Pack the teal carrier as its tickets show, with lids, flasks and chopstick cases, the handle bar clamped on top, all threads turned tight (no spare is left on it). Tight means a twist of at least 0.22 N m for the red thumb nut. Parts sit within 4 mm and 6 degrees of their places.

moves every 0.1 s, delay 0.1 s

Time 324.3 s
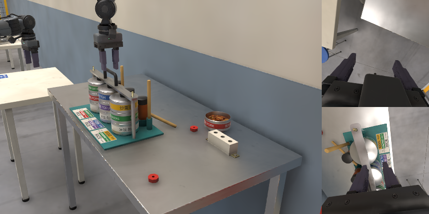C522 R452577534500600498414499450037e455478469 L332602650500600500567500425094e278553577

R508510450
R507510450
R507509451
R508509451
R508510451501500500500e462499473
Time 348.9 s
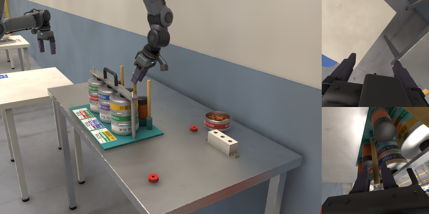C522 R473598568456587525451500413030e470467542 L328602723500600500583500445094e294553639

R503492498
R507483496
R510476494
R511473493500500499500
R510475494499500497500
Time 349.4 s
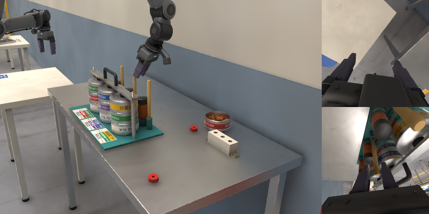C522 R476589566457587525450500413030e467463541 L328602723500600500583500445094e294553639

R509478495497500494500
R506485497495500492500
R503490498495500491500
R502492499495500491500
R502492499495500491500e484491492
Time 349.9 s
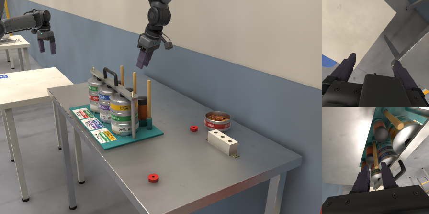C522 R480580564469593518451500413030e459454536 L328602723500600500583500445094e294553639

R502492499495500491500
R502492499495500491500
R503492499495500491500
R503492499495500490500
R502492498494500490500
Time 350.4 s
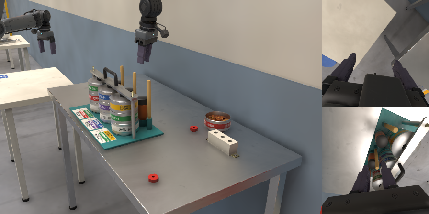C522 R481575564487599508451500413030e451449533 L328602723500600500583500445094e294553639

R502492498495500491500
R502493499496500493500
R501495499497501495500
hold
hold
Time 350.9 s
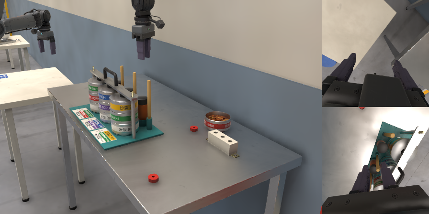C522 R482572563500600500450500413030e446445532 L328602723500600500583500445094e294553639

R500500500
hold
B500499499
B496494495
B489485488
B481474479
B473465472
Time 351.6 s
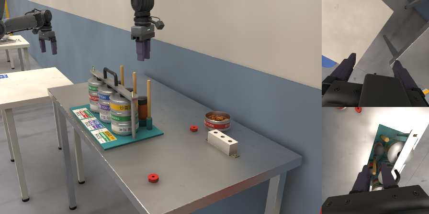C522 R482572555500600501448501415030e445445527 L332602719500600500582500443094e296553637

B468458466
B465454462
B463452460
B464453461
B466456464
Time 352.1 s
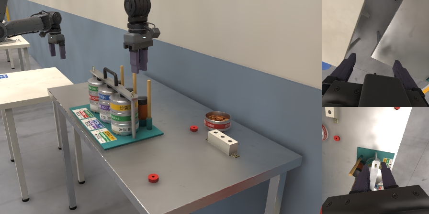C522 R479572503500600500435500424030e437445479 L356602688500600500572500431094e308553612

B471461468
B477469474
B484478482
B491489491
hold
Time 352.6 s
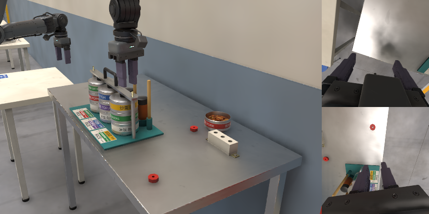C522 R474572474500600500429501430030e431444455 L368602669500600500566500425094e313553599

hold
hold
hold
hold
hold
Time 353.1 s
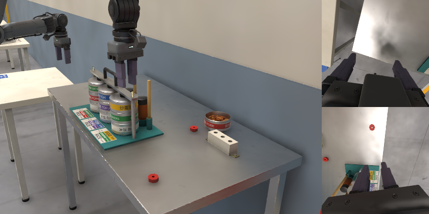C522 R474572475500600500429501430030e430445454 L367602670500600500566500425094e313553598

R503510497500499500500
R507522493500497500510
R511534490500496500500
R514543487500495500520
R515547485500494500500
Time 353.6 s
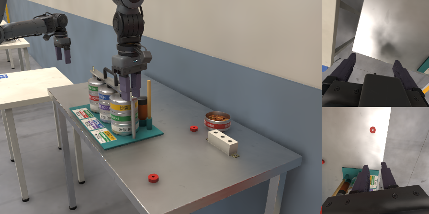C522 R477584471500600501432500426035e437450454 L367602670500600500566500425094e313553598

R516548485500493500512e534533505
R516548485499493499500e533533508
R515548485499494499500e536534513
R516548484500494500500e541534520
R517547484500494500500e543536527
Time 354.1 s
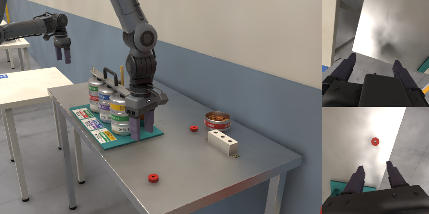C522 R486611462500600500442500419054e457468458 L367602670500600500566500425094e313554598

R515545485499494500500
R512542487499495500500
R509532491500496499500e514535518
R506521494500497499500e504524509
R502510494
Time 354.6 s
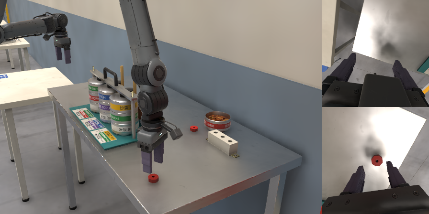C522 R493634455500600500451500413054e475492473 L367602670500600500566500425094e313553598

hold
hold
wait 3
R500500501
hold
hold
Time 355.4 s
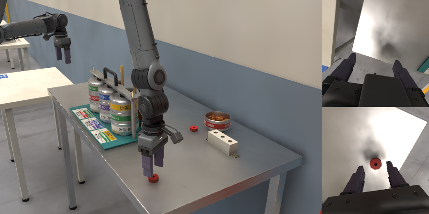C522 R494634455500600500451500413054e475493473 L367602670500600500566500425094e313553598

hold
R499505499
R499511499
R499516500
R499517499500500501460
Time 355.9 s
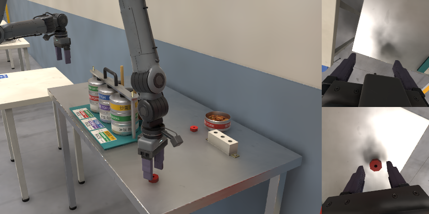C522 R493639455500600500451500413054e475497475 L367602670500600500566500425094e313553598

R500514500500500500460
R500510500500500500460
R500505500
R500501500499500500460
R500500500499500500468
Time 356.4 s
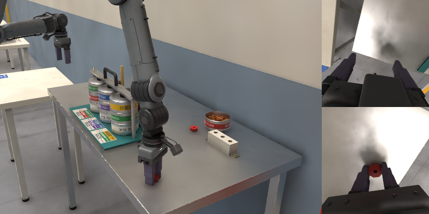C522 R493643455499600500451500413031e475503478 L367602670500600500566500425094e313553598

hold
hold
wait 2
R500489503
R498477507500499499500
R495468517500496500500
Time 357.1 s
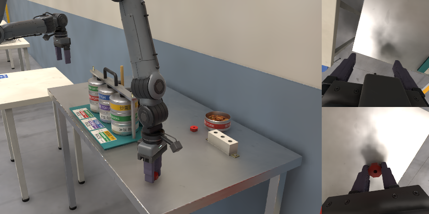C522 R493640456500600499451499413031e476500477 L367602670500600500566500425094e313553598

R491465529501493501500
R489464536501492500500
R488464538500491500500
R488465538500491500500
R489465538501491500500
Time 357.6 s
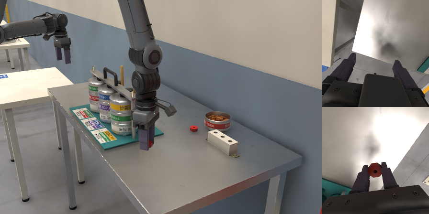C522 R488620473501600499464500407031e470479467 L367602670500600500566500425094e313553598

R489465538501491501500
R489464539500492501500e484482490
R488465539500492500500
R488465538500491500500
R488466539500491501500
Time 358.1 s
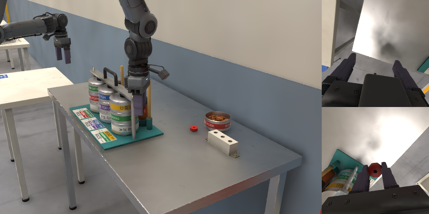C522 R481600495501600500480500402031e462467461 L367602670500600500566500425094e313553598

R488469540500491501500
R488479542500491500500
R488491542500491500500
R490501533500493500500
R493506521501496500500
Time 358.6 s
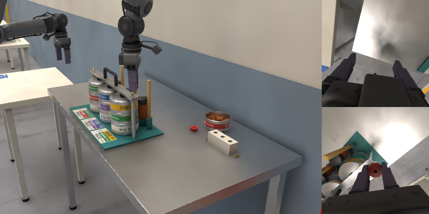C522 R475588517501600500498500400031e463467462 L367602670500600500566500425094e313553598

R497505510501498501500
hold
R500500500500500500500
hold
hold
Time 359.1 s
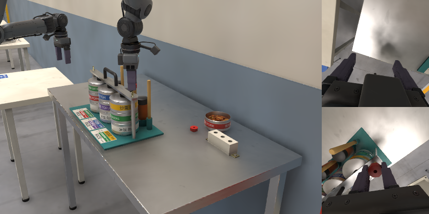C522 R473590521500600501501501400031e467471464 L367602670500600500566500425094e313553598

R500500500499500500500
R500500501
R500502501499500500500
R500505500
R500506500
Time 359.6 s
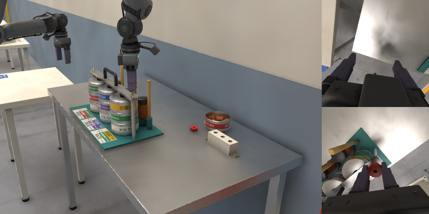C522 R473590521500600499501499400031e468472465 L367602670500600500566500425094e313553598

R500505500
R500505500
R500506500
R500506500
R500505499
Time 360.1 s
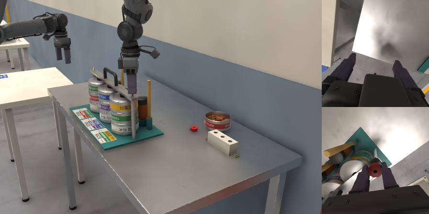C522 R473594521500600499501499400031e470474466 L367602670500600500566500425094e313553598

R500505500
R500505500
R500503500
hold
hold
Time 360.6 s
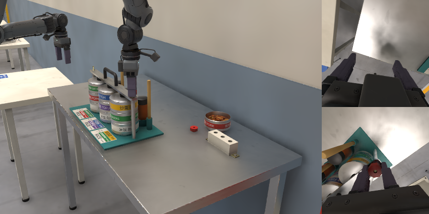C522 R473596521500600499501499400031e470475467 L367602670500600500566500425094e313553598

R500500500500523500500
R500500500500546500500
R500500500500552500500
R500500500500553500500
R500500499500553499500
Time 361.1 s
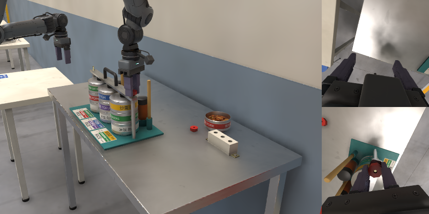C522 R473596521500600499440499420031e471475467 L367602670500600500566500425094e313553598

R500500499500550499500
R500500499500538499500
R500500499500525500500
R500500499500519500500
R500500499499518499500
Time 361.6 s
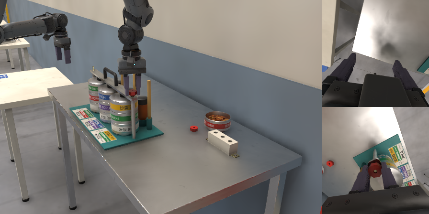C522 R473596521499600499402499480031e471475467 L367602670500600500566500425094e313553598

R500500499499518499500
R500500499500520499500
R500500499500532499500e497502498 Le500500499
R500500499500546499500
R500500499500552499500
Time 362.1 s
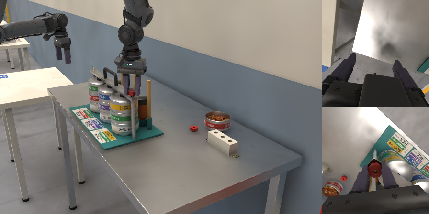C522 R473596521499600499408500539031e470475467 L367602670500600500566500425094e313553598

R500500499499553499500
R500500499499553499500
R500500499499553499500
R499500499499552499500
R499500499499549499510
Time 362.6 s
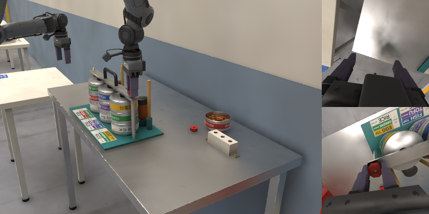C522 R473596521499600500475500597031e470475467 L367602670500600500566500425094e313553598

R499500499499531499500
R499500500499511499500
hold
hold
hold
